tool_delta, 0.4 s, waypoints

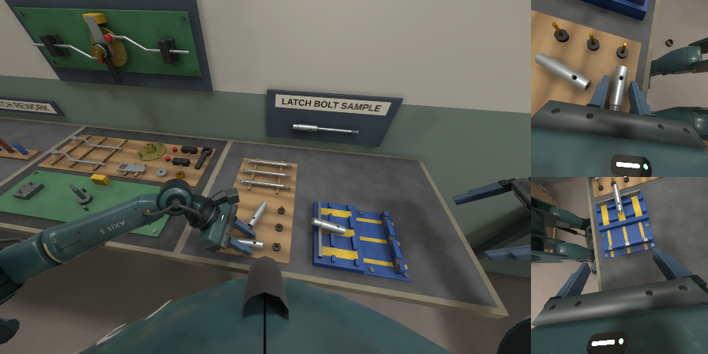R 404 339 203, -69 71 12, 17 0 98, 110. L -41 471 232, 66 74 -10, -14 -1 -99, 34. Base. Camera 494, 0 72 70, 100 0 0

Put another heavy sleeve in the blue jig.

R500500500 L500500500499500501466 B500500500
